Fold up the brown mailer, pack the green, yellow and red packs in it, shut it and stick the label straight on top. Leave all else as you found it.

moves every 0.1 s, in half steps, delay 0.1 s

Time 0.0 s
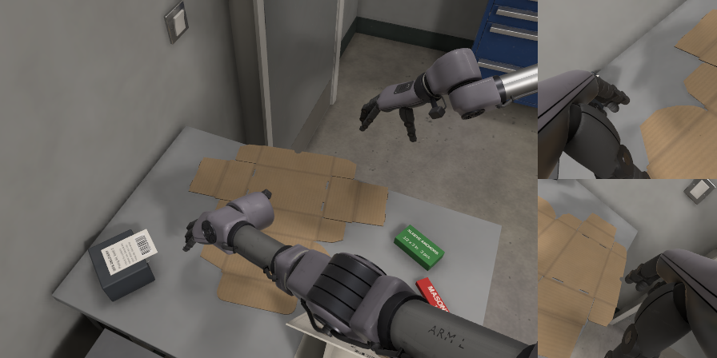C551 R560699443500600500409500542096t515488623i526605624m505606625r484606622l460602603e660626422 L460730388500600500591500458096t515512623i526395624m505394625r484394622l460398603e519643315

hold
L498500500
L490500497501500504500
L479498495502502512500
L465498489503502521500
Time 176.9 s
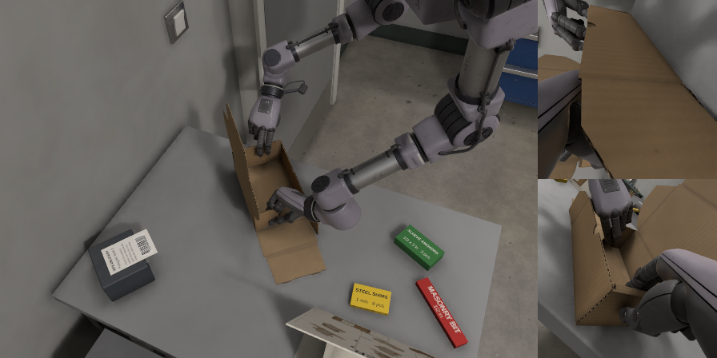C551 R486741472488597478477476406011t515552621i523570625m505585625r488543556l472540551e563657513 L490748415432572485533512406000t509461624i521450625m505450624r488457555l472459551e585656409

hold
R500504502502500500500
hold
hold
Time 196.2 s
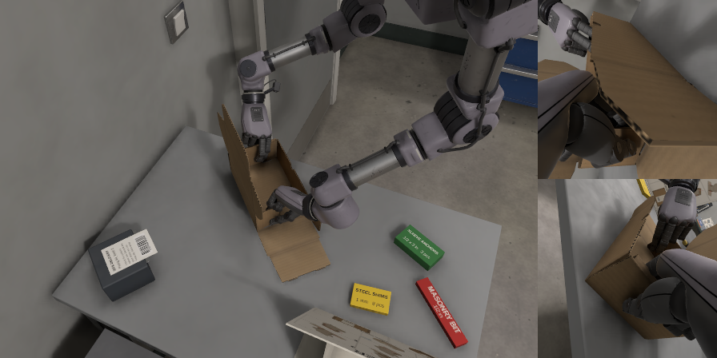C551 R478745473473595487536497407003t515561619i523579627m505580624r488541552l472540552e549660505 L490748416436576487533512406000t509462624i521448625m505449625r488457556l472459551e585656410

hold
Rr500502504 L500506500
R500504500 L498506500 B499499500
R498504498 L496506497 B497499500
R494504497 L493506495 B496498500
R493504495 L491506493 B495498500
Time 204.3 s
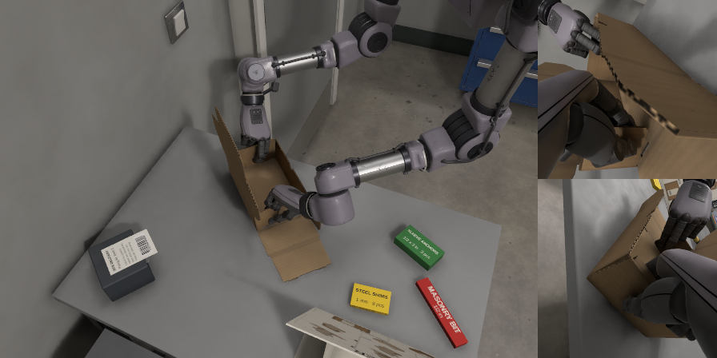C551 R476745473469595495538507408003t516562619i524581627m505581624r488541549l472540551e555677506 L490747416439578488534512407000t510462624i521448626m505449625r488457556l472459551e597681421

R509532495518498503500
hold
hold
hold
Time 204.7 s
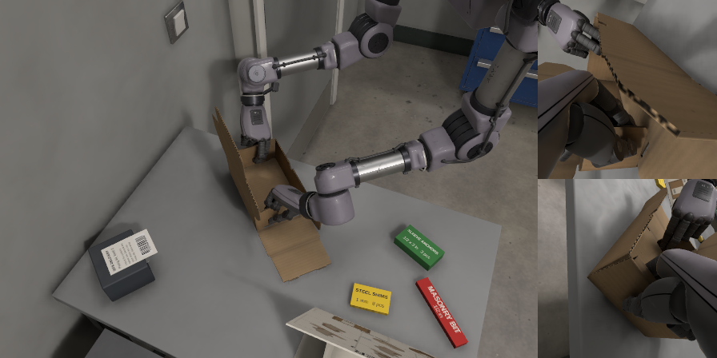C551 R476745473469595496538509408004t516562619i524581627m505581624r488540548l472540551e556677505 L490747416439578488534512407000t510462624i521448626m505449625r488457556l472459551e597681421

R505532497515498492500
R503532496517500482500
R500534498517500480500
R502534498515500480500
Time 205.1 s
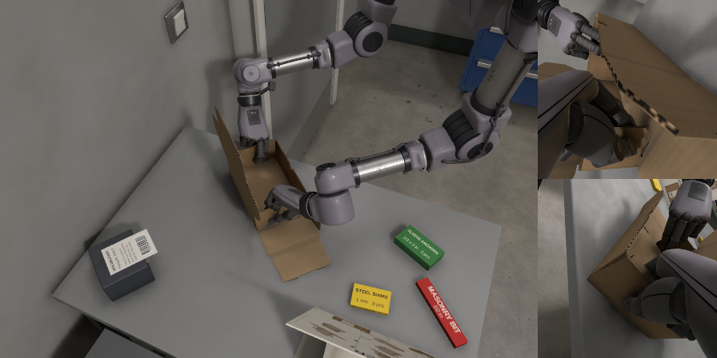C551 R476745473476597496539506408003t516562619i523580627m505581623r488540548l472540551e552676506 L490747416439578488534512407000t510462624i521448626m505449625r488457556l472459551e597681421

hold
hold
R510532500517500496500
hold
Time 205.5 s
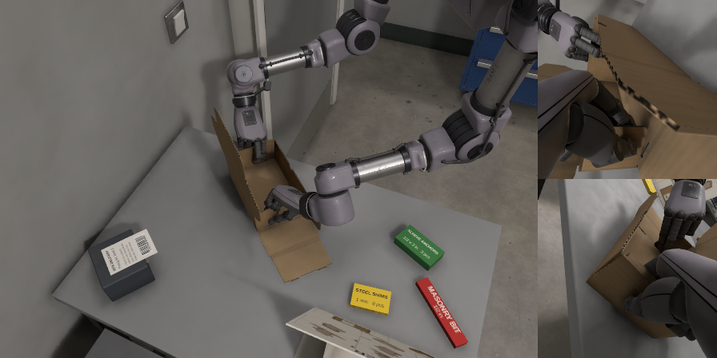C551 R475745472482598495539503408003t516563619i523580627m505581623r488541549l472540551e547674506 L490747416439578488534512407000t510462624i521447626m505449625r488457556l472459551e597681421

hold
Rt504519488i497467492m500489499
R510534500t503512493i498471494m500494500
Rt502507496i498474495m500496501
R510536502t501503498i498476496m500498501
Rt500501499i498477496m500499500
Rt500499500i498478496m500499500
Rt500498501i498479497m500500501
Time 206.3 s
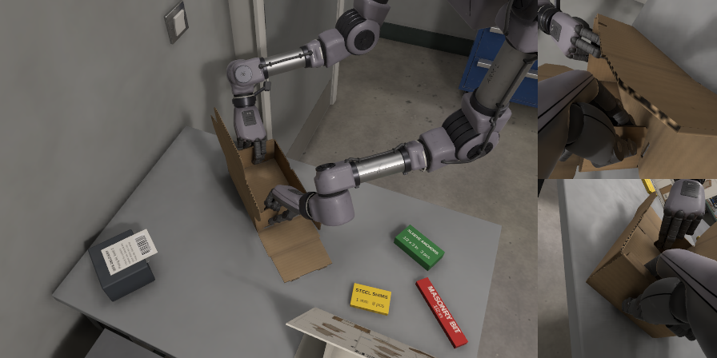C551 R475745472483598495539503408005t516562619i524581627m505582624r488541549l472540551e547674506 L490747416439578488534512407000t510462624i521447626m505449625r488457556l472459551e597681421

R510534500t500498501
Rt500497501i498480497
Rt500498501m500500499
Rt500498501m500500499
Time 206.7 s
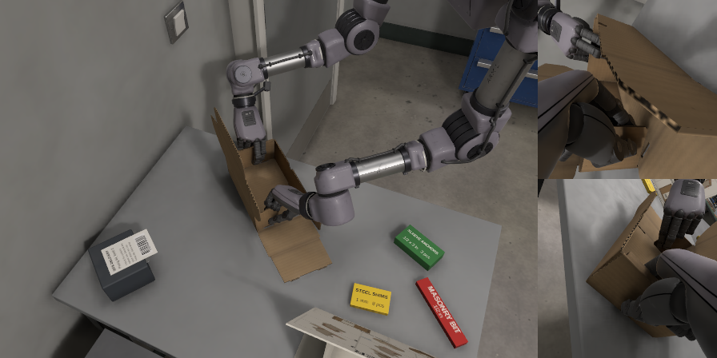C551 R475746472483598496538503408009t516559620i524581627m505583625r488541549l472540551e547674506 L490747416439578488534512407000t510462624i521447626m505449625r488457556l472459551e597681421

Ri498480498
hold
Ri498480498
Rt500499500
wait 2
Rm500500501
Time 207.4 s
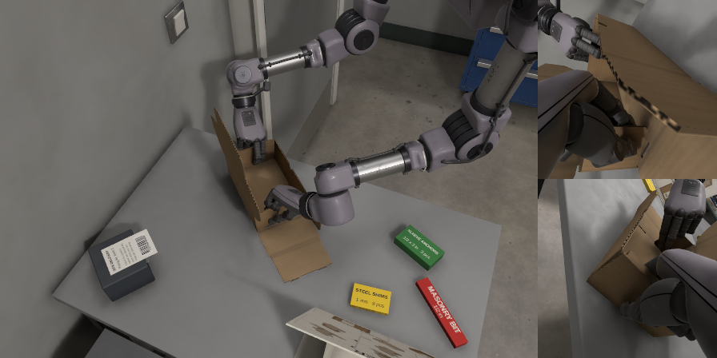C551 R475746473483598496538503408012t516556621i524582627m505584624r488541549l472540551e547674506 L490747416439578488534512407000t510462624i521447626m505449625r488457556l472459551e597681421

hold
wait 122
R510530502508496501500
R508526501499496506500t500504499i498478497m500497499
R508522503495496509500t501507498i498477497m500496499
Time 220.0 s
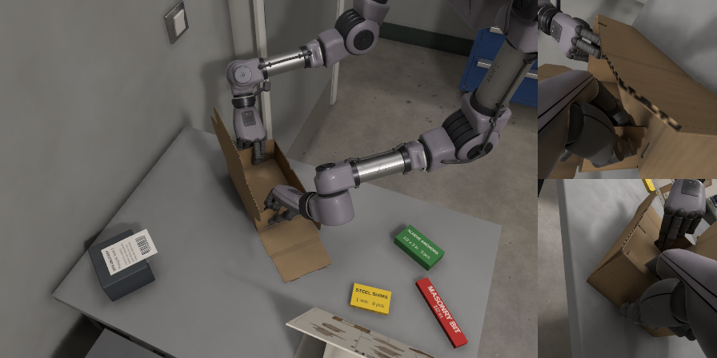C551 R475746472482598495539502408012t516556621i524582627m505584625r488541550l472540551e547674507 L490747416439578488534512407000t510462624i521447626m505449625r488457556l472459551e597681421

R506520503492494511500
R507518507489494517500i498478497
R508516511485496522500t500504498
R510516514482496524500
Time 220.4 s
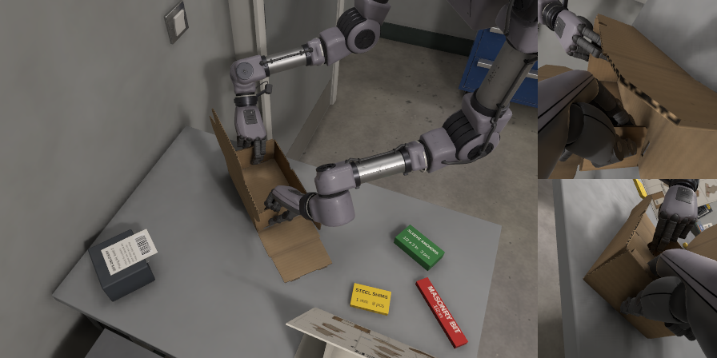C551 R474746471477596484539494408006t517559621i523579626m505581625r488541551l472540551e549676511 L490746416439578488534512407000t510462624i521447626m505449625r488457556l472459551e597681421

R512518516481496521500
R510522514485494516500t500506497
R510526514
R510528514500490510500
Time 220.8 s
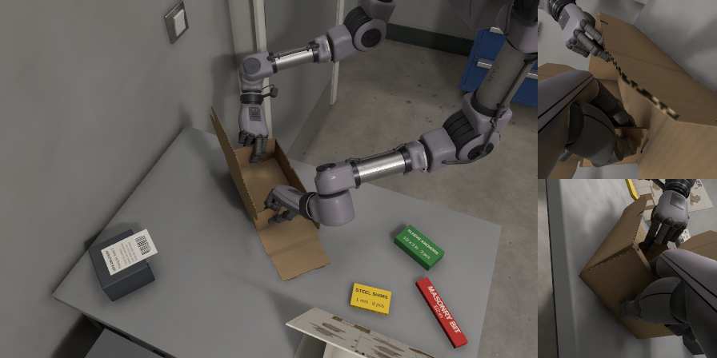C551 R474746471467591473536486408007t517556622i523575626m505581624r488541551l472540551e553678516 L490746416439578488534512407000t509462624i521448625m505448625r488457556l472459551e597681421

R512530514
hold
R512530514501490508500
hold
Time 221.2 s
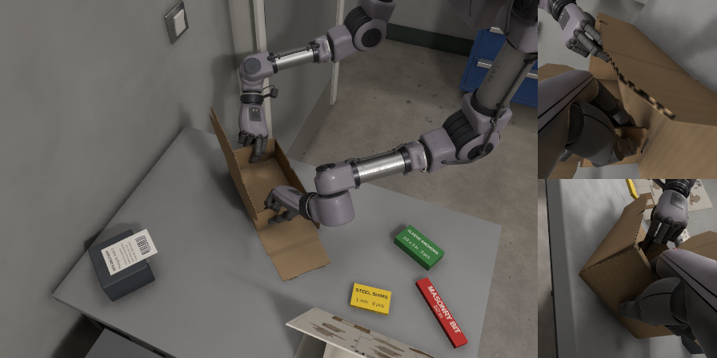C551 R474746471466590473536486408007t517556622i523575626m505581624r488541551l472540551e553678516 L490746416439578488534512407000t509462624i521448625m505448625r488457556l472459551e597681421

hold
R505528507493492507500 L502506502500500502500
R500526500485494506500 L502508500499500504500
R500524498481494507500 L502508500497500506500
R500524498481494507500 L502510500497500506500
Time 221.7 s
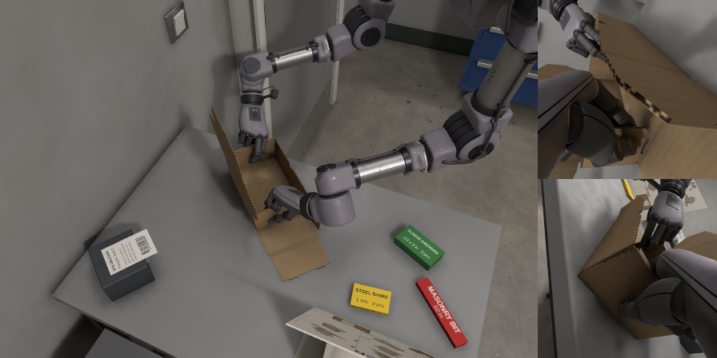C551 R474746471467589470535482408008t517554622i523574626m505581624r488541551l472540551e553678517 L490747416437577488533513407000t509462624i521448625m505448625r488457556l472459551e597681421

R500524500487492506500 L502508500t501488496i500504499
R500524500
R499524504503490509500
R499524506510492512500
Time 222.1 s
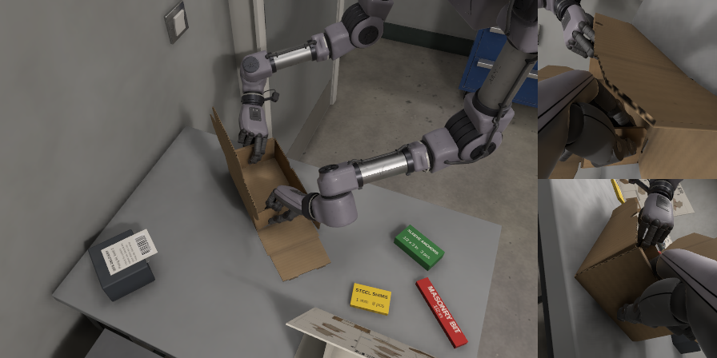C551 R474747470466587464534475409010t517551624i523572625m505581624r488541552l472540551e552678519 L490747416435575487533512407000t509462624i521448626m505448625r488457556l472459551e598681421

R499524506510492512500
R499524506509492509500
hold
hold
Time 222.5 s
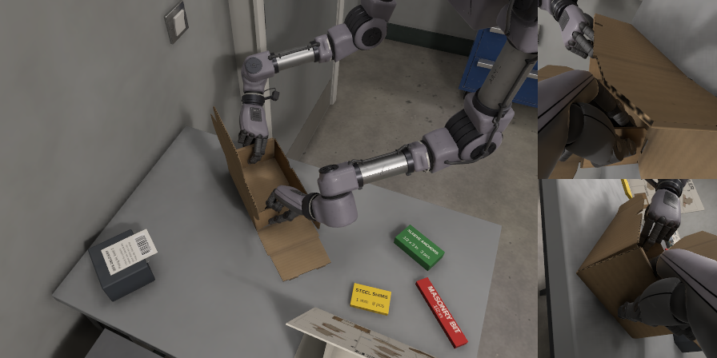C551 R473746471463588469535483408008t517554623i523573626m505581624r488541551l472540551e554678517 L490747416435575487533512407000t509462624i521448626m505448625r488457556l472459551e598681421

hold
hold
Rt501519490i498480495m500495499r500501505l500500501 Lt501494498i500502499m500503498
R503526505t504530482i498474493m500488498 Lt499500500i500501500m500501500
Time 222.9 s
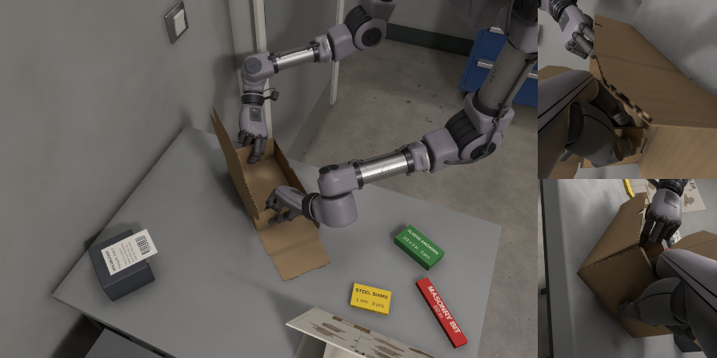C551 R473746471463588469536483408008t517554623i523573626m505581624r488541551l472540551e553678517 L490747416435575487533512406000t509462624i521448626m505448625r488457556l472459551e598681421

Rt504531481 Lt500501500i500499500m500499500
Ri498474493m500492498r500502504 Li500499500
Rl500500499 Lt500501500i500498500m500499500
Lm500498500
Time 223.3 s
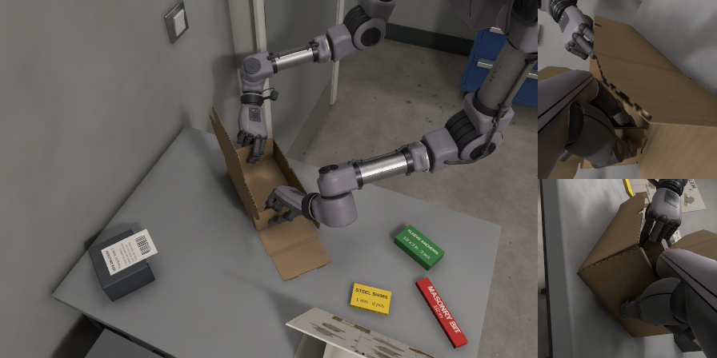C551 R473746471463588470536483408004t516555622i523573626m505576624r488541552l472540552e553678517 L490747416435575487533512406001t509464624i521447626m505447625r488457556l472459551e598681421

Lt500504500i500495500m500495500r500500501
Lt504508500i501490500m500491500r500501502l500501504
Lt505511499i501489499m500489500r500503508
Lt505507500i501491500r500502507l500501504
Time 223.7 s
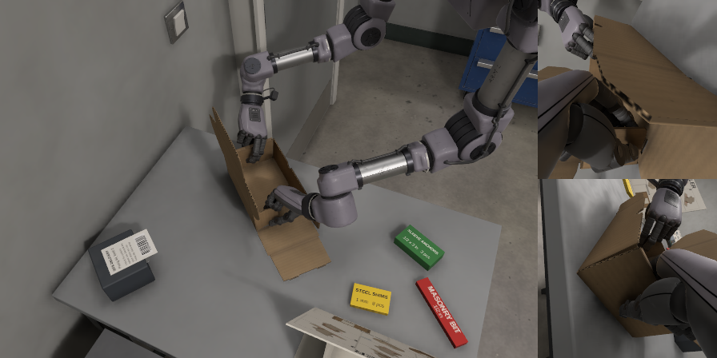C551 R473746471463588470536483408004t516555622i523573626m505575624r488541552l472540551e553678517 L490747416435575487533513406013t511469625i522440626m505441625r488457556l472460552e598681421

Lt503502500m500495500r500502511l500501504
Li500498500r500501510l500501504
Lr500501510l500501504
R507528505 Ll500501502
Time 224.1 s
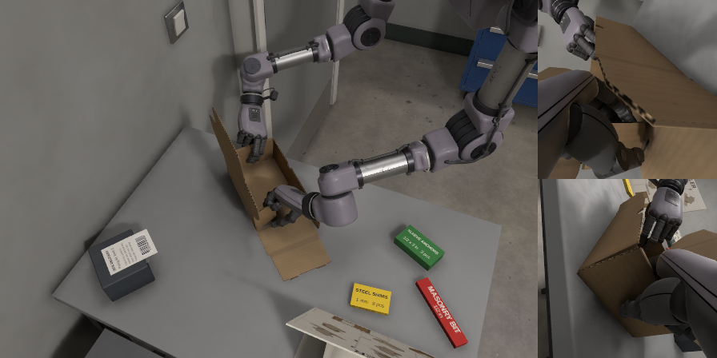C551 R472746471463588470536483408004t516555622i523573626m505575624r488541552l472540551e553678517 L490746416435575487533513406024t515473624i522434625m505434625r489460567l473461558e598681421

Lr500500504l500501501
Li500501500r500501503
L509498497r500501502
L520478499i500502500r500502501
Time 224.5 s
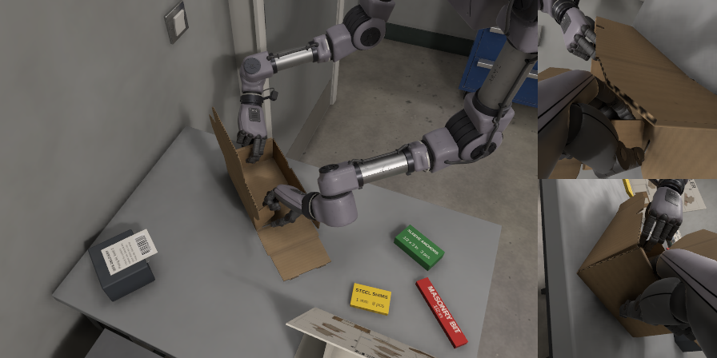C551 R472746471463588470536483408004t516555622i523573626m505576624r488541552l472540551e553678517 L490746416435574487533513406025t515473624i522432626m505434625r489460571l473462559e598681421

L528456502i500503499
L533446507i500501500r500500497
R507524507503494505500 L535446507r500499495
L535446507i500499500
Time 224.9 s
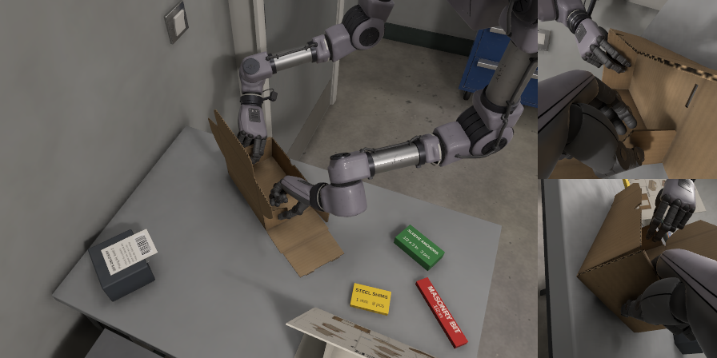C551 R472747470463587468537483409004t515557621i523573626m505578624r488542553l472540551e552678517 L495737417435575487533512406024t515473624i522434625m505434625r489461570l473462559e605681424

L535450497r500499497
L536460479
L538466461
L541466458
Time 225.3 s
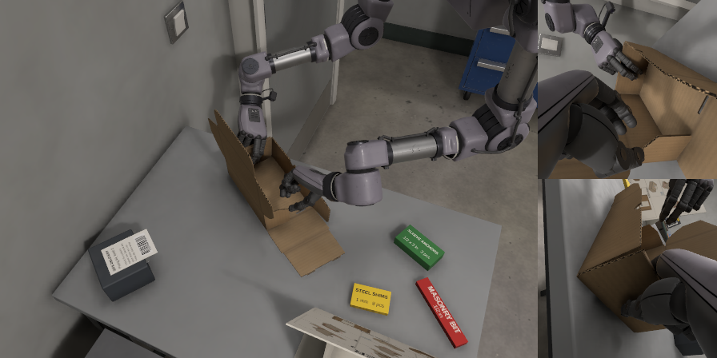C551 R472747470464587468538483409004t515557621i523573626m505578624r488542553l472540551e552678517 L502727414435575487533512407024t515473624i522434625m505434625r489460567l473462559e613680426

L533474469
L519490485
L505498497
hold
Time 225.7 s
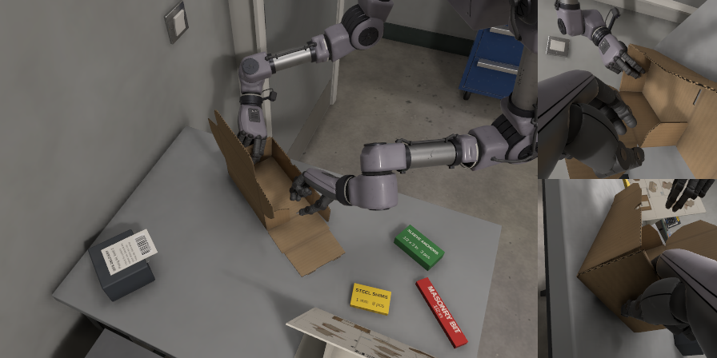C551 R472747470464587468538483409004t515557621i523573626m505578624r488542553l472540551e552678517 L507722409435575487533512406024t515473624i522434625m505434625r489460566l473462559e620680417

hold
hold
hold
L506504501
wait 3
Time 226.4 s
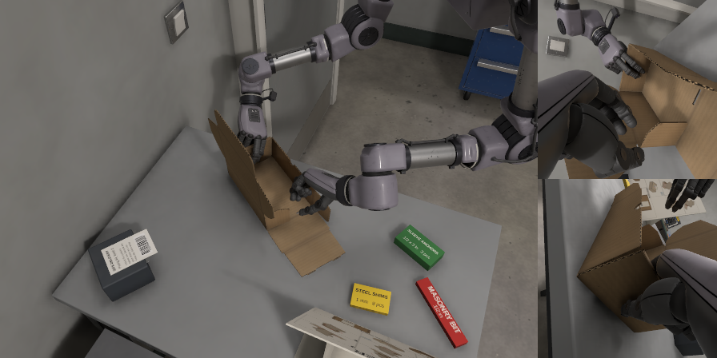C551 R472747470464587468538483409004t515557621i523573626m505578624r488542553l472540551e552678517 L507723409435575487533512406024t515473624i522434625m505434625r489460566l473462559e620680417

Lt500501500i500498501m500499500
Lt500509502i501489503m500493502r500501504l500500501
Lt500523502i502477503m500480503r500499524l501503514
Lt500532500i503467499m500469501r499473550l499490539
Lt500531497m500473500r496446550l492457547
Li502484496m500479497r495437530l487436530
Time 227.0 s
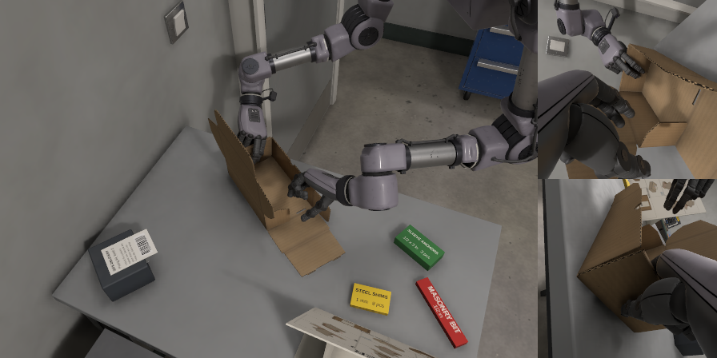C551 R472747470464587468538483409004t515557621i523573626m505578624r488542553l472540551e552678517 L507723409435575487533512406064t515493627i524411628m505416628r489459592l474465575e620680417

Lm500488498r496457507l490449508
Lr498483499l494473494
Lr499493499l498490495
Ll499495497
